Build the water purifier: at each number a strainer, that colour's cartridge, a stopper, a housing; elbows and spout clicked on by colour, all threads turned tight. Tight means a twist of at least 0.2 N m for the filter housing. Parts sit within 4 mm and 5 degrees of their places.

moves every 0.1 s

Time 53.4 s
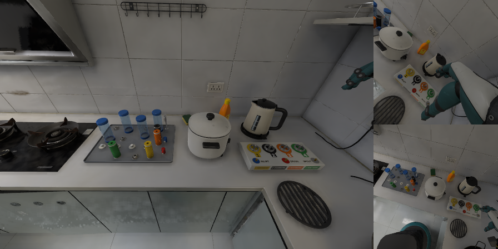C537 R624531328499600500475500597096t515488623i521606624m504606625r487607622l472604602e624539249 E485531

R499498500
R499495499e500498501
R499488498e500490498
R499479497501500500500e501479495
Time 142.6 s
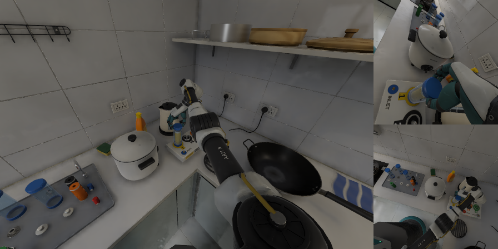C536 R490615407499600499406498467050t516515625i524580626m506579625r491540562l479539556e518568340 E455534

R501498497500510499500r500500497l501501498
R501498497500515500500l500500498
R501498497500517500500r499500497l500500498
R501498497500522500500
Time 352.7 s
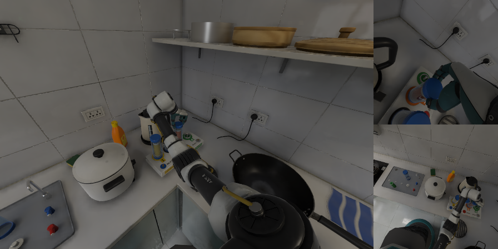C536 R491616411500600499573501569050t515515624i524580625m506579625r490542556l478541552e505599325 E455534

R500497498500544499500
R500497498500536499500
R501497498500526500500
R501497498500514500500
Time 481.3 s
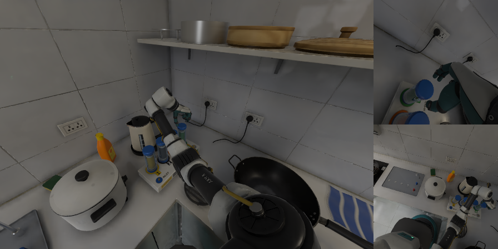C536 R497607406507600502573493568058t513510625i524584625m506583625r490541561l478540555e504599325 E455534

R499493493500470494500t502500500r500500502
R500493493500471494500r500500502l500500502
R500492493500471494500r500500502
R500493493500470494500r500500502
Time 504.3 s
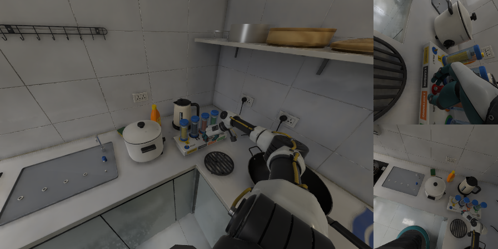C536 R543644410499594534400500499028t515525624i524568626m507569625r490540566l479539560e582578320 E455534

R490483503
R485486507
R481490510
R480493511
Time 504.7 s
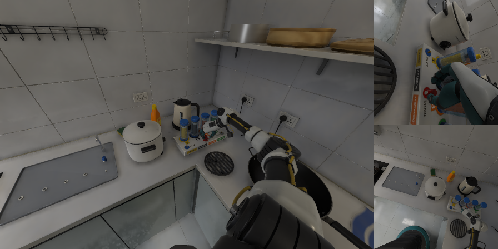C536 R538640413499594533400500499028t515525624i524568626m507569625r490540566l479539560e578581322 E455534

R480494511
R485496508
R492497503
hold
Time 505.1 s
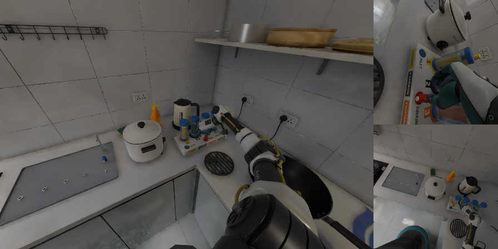C536 R532639416499594533400500499028t515525624i524568626m507569625r490540566l479539560e570588324 E455534

hold
hold
hold
R500499503
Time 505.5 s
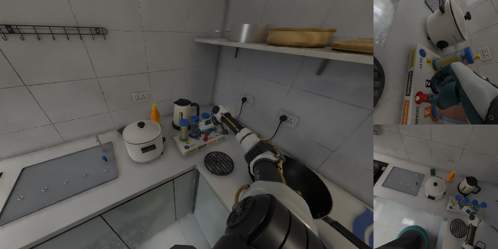C536 R532639416499594533400500499028t515525624i524568626m507569625r490540566l479539560e570588325 E455534

R500502506
R499505505
R499506501
R499506499
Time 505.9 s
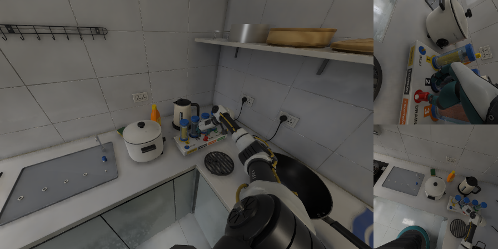C536 R532641419499594534400500499029t515525624i524568626m507569625r490540566l479539560e566590326 E455534

R500507498
R499507498
hold
R499507499
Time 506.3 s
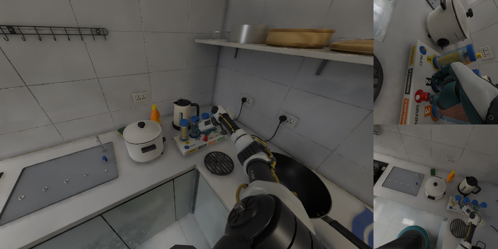C535 R532641419500594534400500499028t513525624i524568626m507569625r490540566l479539560e565590327 E455534

hold
Rt503500501
Rt504500501
R499507498
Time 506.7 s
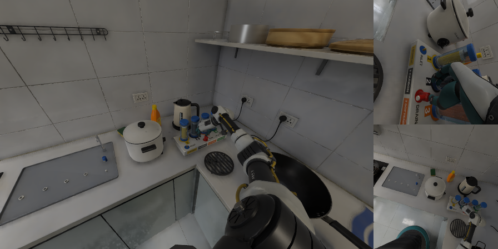C535 R532641419500594534400501499029t512525624i524568626m507569625r490540566l479539560e565590327 E455534

R499512498t505501501
R499517499t506501500
R499521499
R499524499t507501501
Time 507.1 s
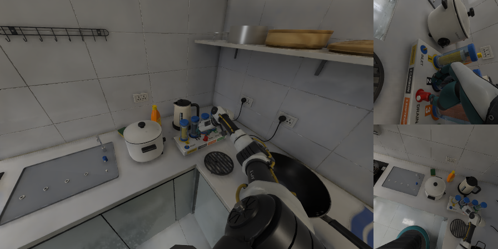C535 R533642421501594535400502499028t511526623i524568626m507569625r490540566l479539560e564591329 E455534

Rt509501501
R499502503499500500500t510499502i500501500m500501500
Rt512498502
Rt512498502
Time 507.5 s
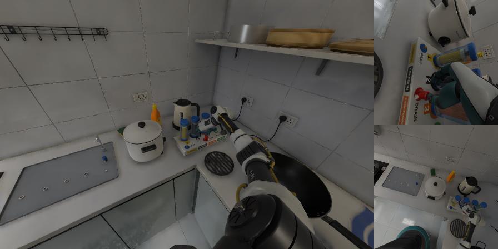C535 R533641420503593536400503500029t517525625i524569626m507569625r490540566l479539560e564591327 E455534

hold
hold
Rt506501500
hold
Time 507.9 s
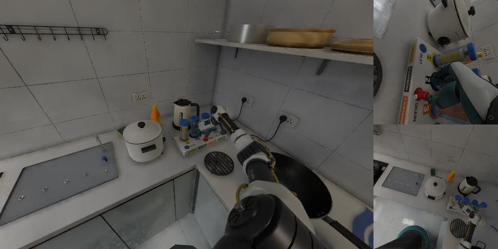C535 R533641420503593536400503499032t516523625i524569626m507569625r490540566l479539560e565591327 E455534

R499505498t505502499
Rt505503499i500499499m500499500
Rt505504499
R503504497499500502500i500499500
R512503496498500503500t505505500
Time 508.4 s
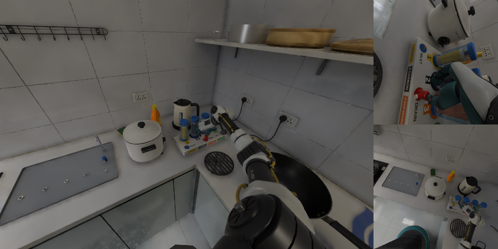C535 R533641420502593535400503499031t516523624i524568625m507569625r490540566l479539560e565590327 E455534

R516506495t504505500
R513512496498499502500
R506511497t499499500
Rt497498500
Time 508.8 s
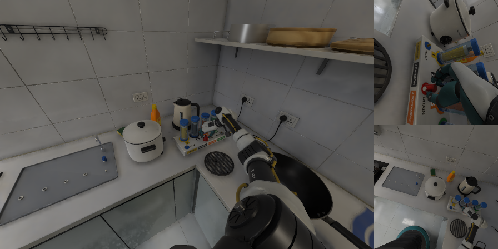C536 R538645419499594533400500498025t520528624i524568626m507569625r490540566l479539560e564590327 E455534

Rt496497500
hold
Rt498499500
hold
hold
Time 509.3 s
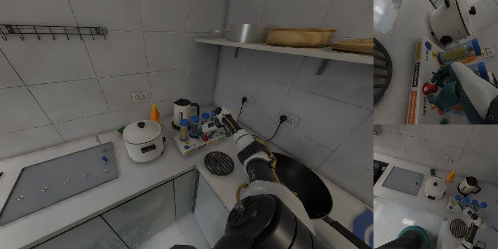C536 R538645418499594533400500498028t515526624i524568626m507569625r490540566l479539560e565590327 E455534

Rt499505500i500495500m500495500
hold
Ri500494500m500495500
Rt500504500i500494500m500495500
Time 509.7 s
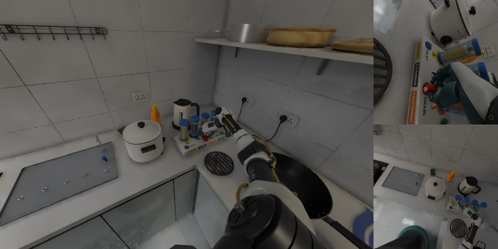C536 R538645418499594533400500498019t515530624i524563626m507564625r490540566l479539560e565590327 E455534

Rt500504500i500494500m500495500
Rt500499500i500499500m500498500
Rt501507498i499497499m499498499
Rt502514495i499494497m499496497r500500497l501500497
